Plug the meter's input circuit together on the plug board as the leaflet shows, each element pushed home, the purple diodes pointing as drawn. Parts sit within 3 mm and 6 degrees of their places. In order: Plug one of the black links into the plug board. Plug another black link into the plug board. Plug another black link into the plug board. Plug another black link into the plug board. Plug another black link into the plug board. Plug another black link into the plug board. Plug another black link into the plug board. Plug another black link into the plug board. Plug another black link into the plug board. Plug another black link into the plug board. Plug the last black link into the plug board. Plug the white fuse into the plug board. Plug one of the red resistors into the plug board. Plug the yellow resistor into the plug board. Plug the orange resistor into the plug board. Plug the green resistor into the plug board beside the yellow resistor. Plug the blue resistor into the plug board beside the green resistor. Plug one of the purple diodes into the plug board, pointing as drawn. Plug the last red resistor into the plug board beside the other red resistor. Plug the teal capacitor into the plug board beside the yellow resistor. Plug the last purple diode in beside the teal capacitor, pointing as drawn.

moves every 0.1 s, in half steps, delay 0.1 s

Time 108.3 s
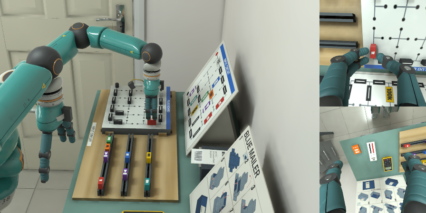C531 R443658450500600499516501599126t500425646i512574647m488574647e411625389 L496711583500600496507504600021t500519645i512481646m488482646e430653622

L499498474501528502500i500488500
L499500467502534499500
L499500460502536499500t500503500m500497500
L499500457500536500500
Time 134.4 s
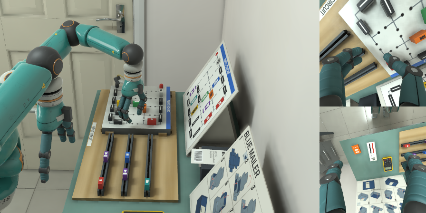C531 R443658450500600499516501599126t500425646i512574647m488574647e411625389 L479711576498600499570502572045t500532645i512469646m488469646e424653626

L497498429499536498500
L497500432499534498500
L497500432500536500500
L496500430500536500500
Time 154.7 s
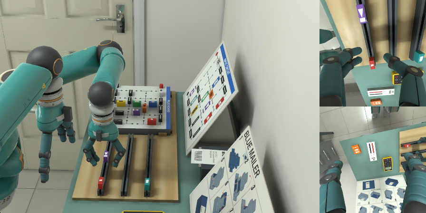C531 R443658450500600499516501599126t500425646i512574647m488574647e411625389 L461711511500600500598500480046t500532645i512469647m488469646e460656588

L489514449500470500500
L493512468500480500500
hold
hold
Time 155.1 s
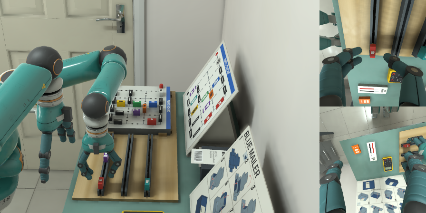C531 R443658450500600499516501599126t500425646i512574647m488574647e411625389 L459714502500600501600500499046t500532645i512469647m488469646e464656576

hold
L500500500
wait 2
L500502500
hold
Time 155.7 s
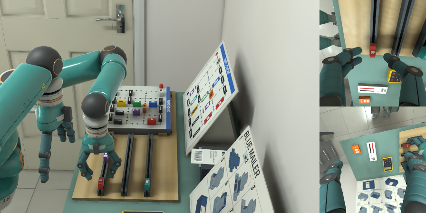C531 R443658450500600499516501599126t500425646i512574647m488574647e411625389 L459714502500600500600500498046t500532645i512469647m488469646e464656576

hold
hold
L500516500499498498500t500492500i500509500m500508500
L502530499t500488500i500512500m500512500
L502528499t500488500i500512500m500512500
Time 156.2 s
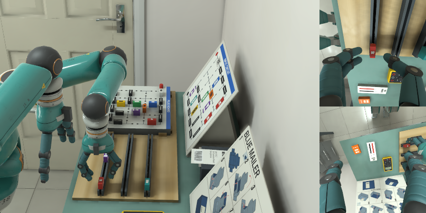C531 R443658450500600499516501599126t500425646i512574647m488574647e411625389 L459716502500600500600500499038t500528645i512473647m488472646e464658576

L500518500t500488500i500513500m500512500
Lt500494500i500505500m500505500
L500502500t500491497i500508497m500507498
Lt500497500i500504500m500503500
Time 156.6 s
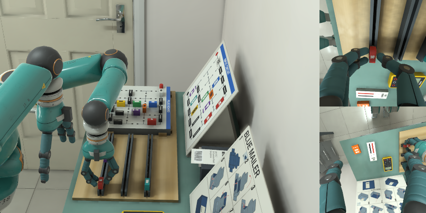C531 R443658450500600499516501599126t500425646i512574647m488574647e411625389 L459720502501600500600499499014t500516645i512485647m488484647e465659576

L500498500t500501500i500500501m500504500
L500488500t500490496i500508497m500508497
L500472500500498500500t500477487i500518491m500517492
L500452500500490500500t500470482i500523487m500521489
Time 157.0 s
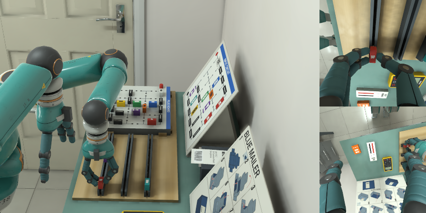C531 R443658450500600499516501599126t500425646i512574647m488574647e411625389 L459719502500600500600500499011t500515645i512487647m488487646e464658576

L499440503501480502500t500472484i500522489m500520490
L503448512499470503500t500472483i500523488m500521489
L507462524499466503500t500471483i500524488m500523489
L512480545500464500500
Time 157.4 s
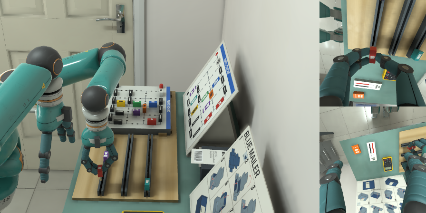C531 R443658450500600499516501599126t500425646i512574647m488574647e411625389 L460707504500600500599501517007t500512644i512488646m488488645e462652579

L516494559500464500500
L519500570499464503500
L519500577501464502500e463496574
L520500579501466502500e458492570
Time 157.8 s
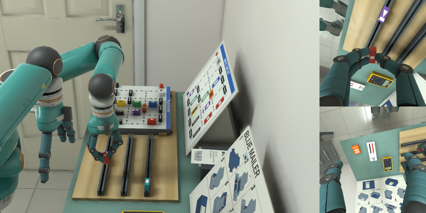C531 R443658450500600499516501599126t500425646i512574647m488574647e411625389 L463705515499600499591501540007t500512644i512488646m488487646e458651590

L521500577500466500500
L520502576500464500500
L519502577501464502500
L520500579501466502500
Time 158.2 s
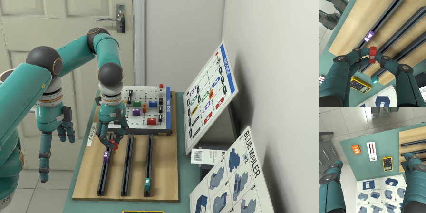C531 R443658450500600499516501599126t500425646i512574647m488574647e411625389 L468705534499600499575502566007t500512644i512488646m488487646e445651608

L521498577500464500500
L520500579498464501500
L520500579498464501500
L519500577500464500500
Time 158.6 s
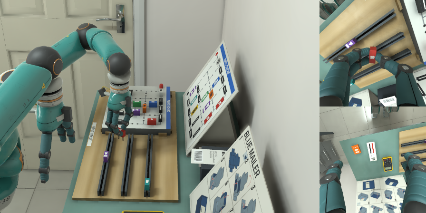C531 R443658450500600499516501599126t500425646i512574647m488574647e411625389 L471705549498600498557503582007t500512644i512488646m488487646e437651617

L520500576500466500500
L521500577500466500500
L520500576500464500500
L519502574500464500500
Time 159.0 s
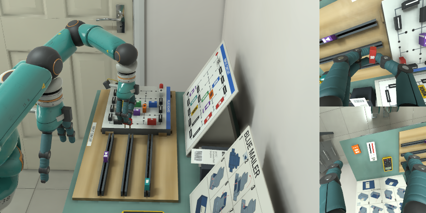C531 R443658450500600499516501599126t500425646i512574647m488574647e411625389 L476705567499600496533504594007t500512644i512488646m488487646e426651624

L517502568500466500500
L514506556500470500500
L510508539500474500500
L505506521500484500500
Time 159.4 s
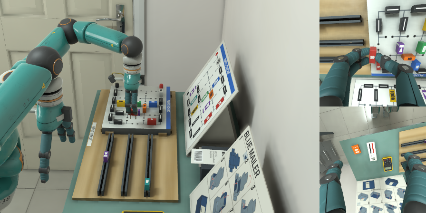C531 R443658450500600499516501599126t500425646i512574647m488574647e411625389 L480706581500600496508504600007t500512644i512488646m488487646e419651627

hold
hold
hold
L503516498t500472484m500522489
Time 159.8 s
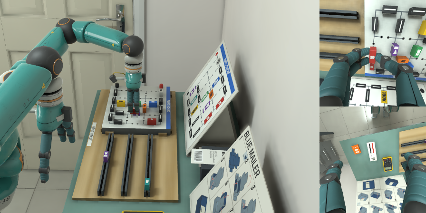C531 R443658450500600499516501599126t500425646i512574647m488574647e411625389 L480706584500600496500504600007t500512644i512488646m488487646e418651628

L503534498501498502500
L502534499
L500526500
L500526500
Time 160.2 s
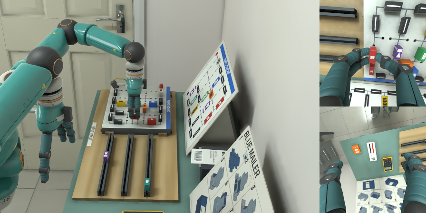C531 R443658450500600499516501599126t500425646i512574647m488574647e411625389 L481713584499600496500504600007t500512644i512488646m488487646e419652628

L500528500
L500530500
L500534500
L500532500
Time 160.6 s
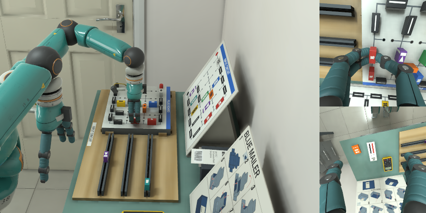C531 R443658450500600499516501599126t500425646i512574647m488574647e411625389 L481717584500600496500504600007t500512644i512488646m488487645e419653628

L500530500t500471483m500523489
L500514500
L500500500t500470482i500525488m500523489
L502500499
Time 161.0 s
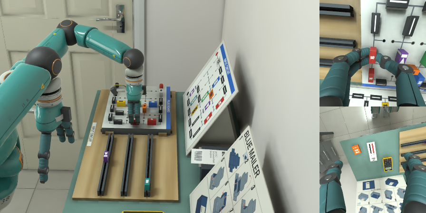C531 R443658450500600499516501599126t500425646i512574647m488574647e411625389 L480718584499600496500504600007t500512643i512488646m488487645e419653628

L502500499
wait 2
L502502499t500477488i500519491m500518492
Lt500492497i500507498m500506498
L502500499t500501500i500499500m500499500
L502494499t500502500i500498500m500498500
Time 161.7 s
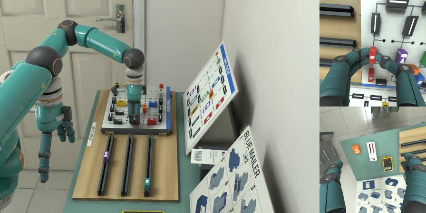C531 R443658450500600499516501599126t500425646i512574647m488574647e411625389 L480718584499600496500504600008t500513644i512488646m488487646e419653628

L500476500t500503500i500497500m500497500
L501456497500502500500t500503500i500496500m500496500
L500466490500510500500t500513500i500487500m500488500
L504488478500520500500t500515501i500485500m500486501
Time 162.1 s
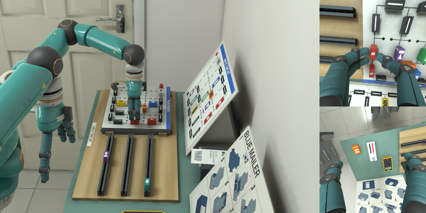C531 R443658450500600499516501599126t500425646i512574647m488574647e411625389 L481713584499600496500504600015t500516644i512484646m488484646e419652628

L507500461502530499500e529498485
L510502444502534499500t500506501m500493500
L511500434502536499500m500497500
L510500430501536502500
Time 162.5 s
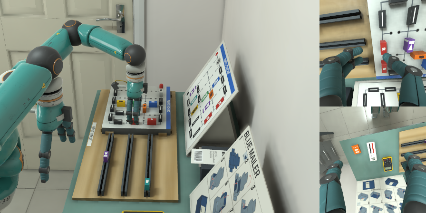C531 R443658450500600499516501599126t500425646i512574647m488574647e411625389 L482711574499600497524503597044t500531645i512470646m488470646e428653623

L510500430500536500500t500501500
L512500429500536500500
L512500429502536499500
L512500429501536497500e547500458
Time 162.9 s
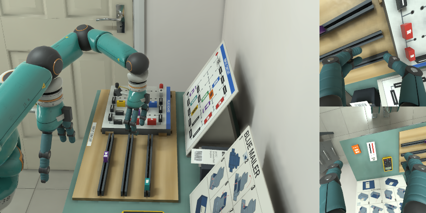C531 R443658450500600499516501599126t500425646i512574647m488574647e411625389 L485711558498600498550503587045t500532646i512469646m488470646e440655615

L512500429499536498500e546498454
L510500430500536500500
L510500430502536499500
L511500432501534497500
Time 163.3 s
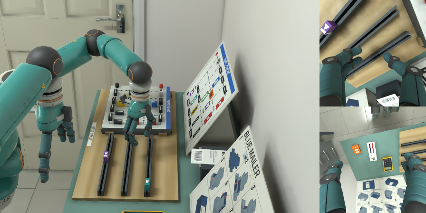C531 R443658450500600499516501599126t500425646i512574647m488574647e411625389 L487711542498600499572502569045t500532645i512469646m488470646e450655605

L512500429499536498500
L512500429500536500500
L512500429500536500500
L511500432499536498500
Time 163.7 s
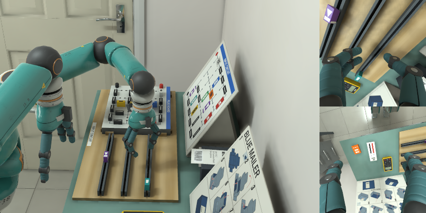C531 R443658450500600499516501599126t500425646i512574647m488574647e411625389 L490711527499600500588501547045t500532645i512469646m488470646e458656592

L510500430499536498500
L510500430501536497500
L511504432501536497500e520496438
L510508437499534498500e517500443
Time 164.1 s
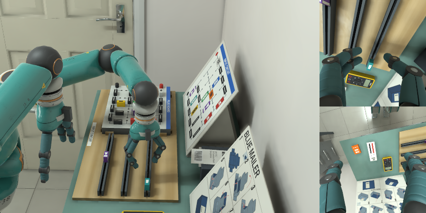C531 R443658450500600499516501599126t500425646i512574647m488574647e411626389 L493711511500600500598500521045t500532645i512469646m488470646e464657578

L508510448499530498500
L506512467499524498500
L503510483500514500500
L501504494500506500500
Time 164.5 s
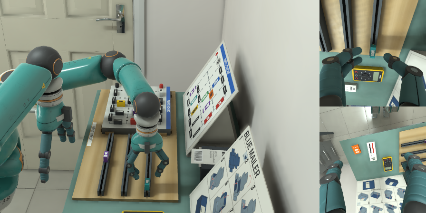C531 R443658450500600499516501599126t500425646i512574647m488574647e411625389 L494713502500600500600500501045t500532645i512469646m488470646e466658571

L500500500
hold
hold
hold
L498516501t500492500i500508500m500508500
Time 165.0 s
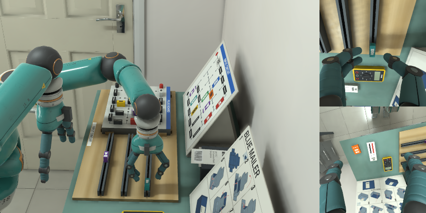C531 R443658450500600499516501599126t500425646i512574647m488574647e411625389 L494714501500600500600500499045t500532645i512469646m488470646e466659570

L498530501t500488500i500512500m500512500
L501528502t500488500i500512500m500512500
L500518500t500488500i500512500m500512500
L500510500t500496500i500502500m500502500
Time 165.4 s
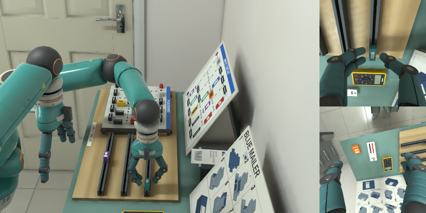C531 R443658450500600499516501599126t500425646i512574647m488574647e411625389 L494719501500600500600500499023t500520646i512481647m488481647e466661571

Lt500490497i500507498m500507498
Lt500497500i500503500m500504500
L500498500t500496500i500504500
L500486500t500493497i500505498m500505498
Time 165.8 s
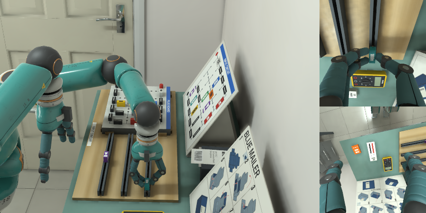C531 R443658450500600499516501599126t500425646i512574647m488574647e411625389 L494720501500600500600500499011t500514645i512485646m488485646e466662571

L500472500500498500500t500480489i500515493m500515493
L500454500500490500500t500472483i500521489m500522489
L499440503500482500500t500475485i500520491m500520490
L496446515500476500500t500473484i500522490m500523489
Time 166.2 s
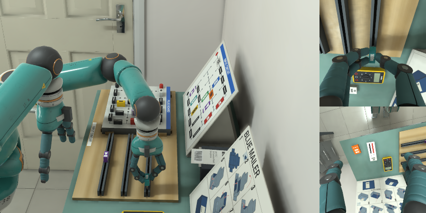C531 R443658450500600499516501599126t500425646i512574647m488574647e411625389 L494714501500600500600500502008t500512644i512487646m488487646e466659571

L493462532500472500500i500523489
L488480557499470503500t500472483m500524488
L484494579499468503500
L478502592501468502500
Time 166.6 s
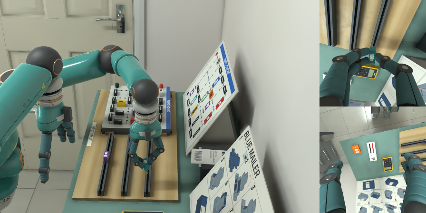C531 R443658450500600499516501599126t500425646i512574647m488574647e411625389 L492705511500600500597501525007t500511644i512487646m488487646e462654582

L478500600500470500500
L478500602498470501500
L477500601499470503500e446490583
L478500600501470502500
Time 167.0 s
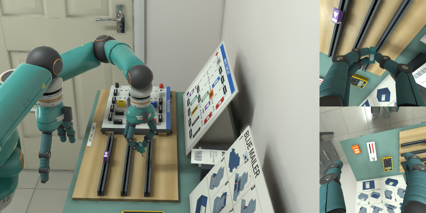C531 R443658450500600499516501599126t500425646i512574647m488574647e411625389 L487705533500600499588501547007t500511644i512487646m488487646e451653602

L480500601501470502500
L477502601499470503500
L478500600499470503500
L478500600501470502500
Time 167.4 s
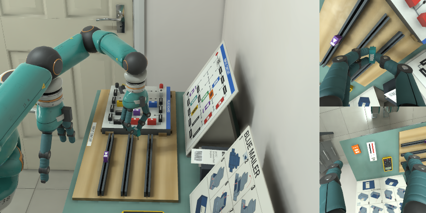C531 R443658450500600499516501599126t500425646i512574647m488574647e411625389 L482705555499600498575502567007t500511644i512487646m488487646e436652617

L478500600500470500500t500473484
L478500602500470500500
L477500601501470502500
L477500601501470502500
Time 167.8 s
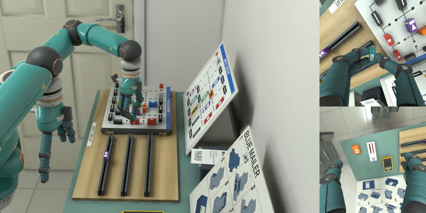C531 R443658450500600499516501599126t500425646i512574647m488574647e411625389 L478705575499600498560502580007t500511644i512487646m488487646e423651626

L478500602498470501500
L478498600498470501500
L478498600500470500500
L477500601501470502500e442498511
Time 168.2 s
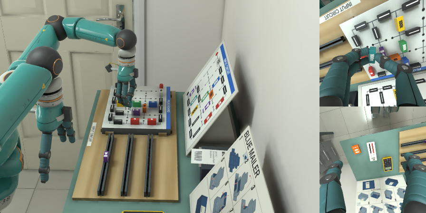C531 R443658450500600499516501599126t500425646i512574647m488574647e411625389 L473705597499600496539504592007t500511644i512487646m488487646e406650631

L477502601501470502500e448502509
L481502596500470500500
L482504590500470500500
L484506572500472500500
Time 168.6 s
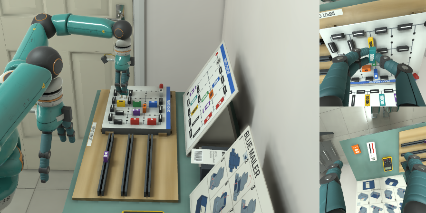C531 R443658450500600499516501599126t500425646i512574647m488574647e411625389 L467705621499600496514504599007t500511644i512487646m488487646e393649633

L488508550500478500500
L494506526502488499500
hold
hold
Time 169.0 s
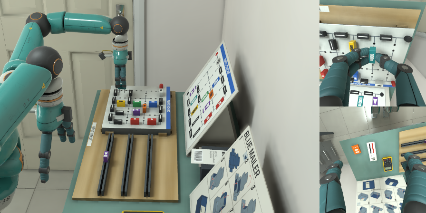C531 R443658450500600499516501599126t500425646i512574647m488574647e411625389 L465706630500600496501504600007t500511644i512487646m488487646e390648633

hold
L501516502496502501500
L501532502493502500500
L501532502
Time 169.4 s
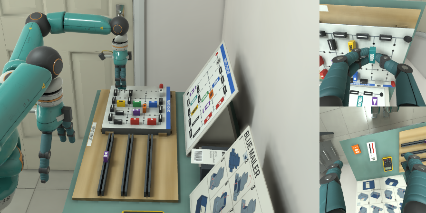C531 R443658450500600499516501599126t500425646i512574647m488574647e411625389 L465708631500600495501505600007t500511644i512487646m488487646e390648633

L500524500
L500524500
L500528500
L500530500
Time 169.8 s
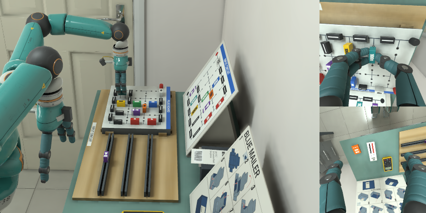C531 R443658450500600499516501599126t500425646i512574647m488574647e411625389 L465715631501600493502507600007t500511644i512487646m488487646e391648633

L500534500e504508502
L500532500i500524488m500525487
L500528500t500471482m500524488
L500512500m500525488
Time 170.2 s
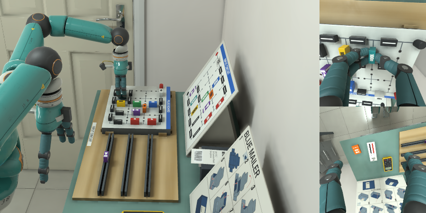C531 R443658450500600499516501599126t500425646i512574647m488574647e411626389 L465718631501600493502507600007t500511643i512487645m488487646e391649633

L500498500i500525488
L500498500
L500498500
hold
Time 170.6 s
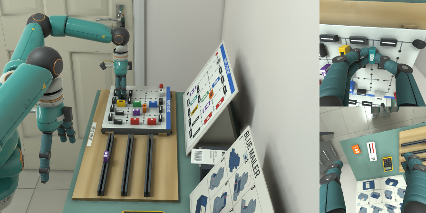C531 R443658450500600499516501599126t500425646i512574647m488574647e411626389 L465718631500600493502507600007t500511643i512487646m488487646e391649633

hold
L502500499t500477487i500519491m500520491
Lt500492497i500507498m500507498
Lt500501500i500499500m500499500
L500494500t500502500i500498500m500498500
L500474500t500503500i500497500m500497500
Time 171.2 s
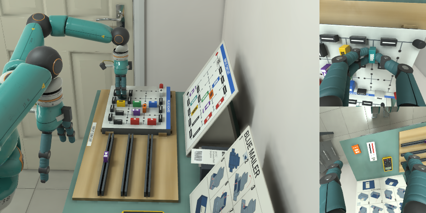C531 R443658450500600499516501599126t500425646i512574647m488574647e411625389 L465717631500600493502507600011t500513644i512485646m488485646e391649633

L499458498500502500500t500503500i500496500m500496500
L498470487500510500500t500513501i500488500m500488500
L498490472500520500500t500516501i500487500m500486500
L497500453501530502500
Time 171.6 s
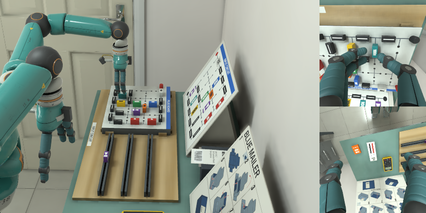C531 R443658450500600499516501599126t500425646i512574647m488574647e411625389 L465711629500600493507507599027t500521645i512477646m488478646e390648633

L496502437503534501500i500494500
L495500426502534499500t500503500e511508502
L495500419502536499500
L497500417502536499500
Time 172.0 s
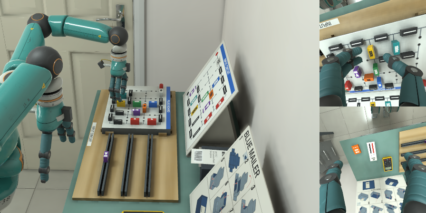C531 R443658450500600499516501599126t500425646i512574647m488574647e411625389 L464711612499600495536505593045t500531645i512469646m488469646e392649633

L494502417501536502500
L494500417501536502500
L495500419500534500500
L497500417499534498500
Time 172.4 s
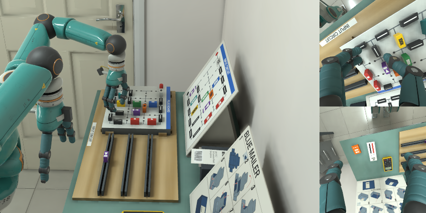C531 R443658450500600499516501599126t500425646i512574647m488574647e411625389 L463711596497600497557504582045t500532645i512469646m488469646e397649633

L497500417500536500500
L496500416502536499500
L494500417502534499500
L494500417499534498500
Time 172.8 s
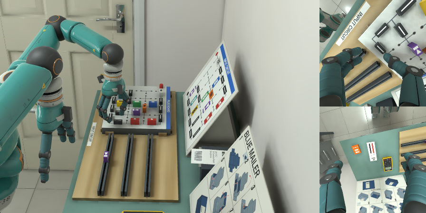C531 R443658450500600499516501599126t500425646i512574647m488574647e411625389 L462711577498600498577503564045t500532645i512469646m488469646e408650631

L495500419499536498500
L495500419500536500500
L495500419500534500500e570500464
L496500416501536497500e572496456
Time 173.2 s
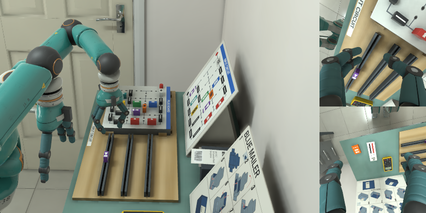C531 R443658450500600499516501599126t500425646i512574647m488574647e411625389 L461711557498600499593502537045t500532645i512469646m488469646e427651623

L495500419501536497500e569498453
L495504421499536498500
L495506426499534498500
L497510442500530500500
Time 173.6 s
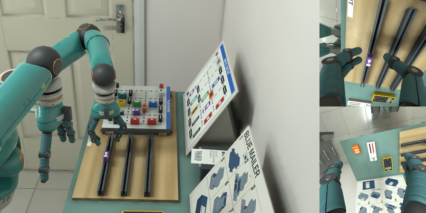C531 R443658450500600499516501599126t500425646i512574647m488574647e411625389 L460712540500600500599500511045t500532645i512469646m488469646e442652612

L498512458500524500500
L498508479499514498500
hold
L500502500
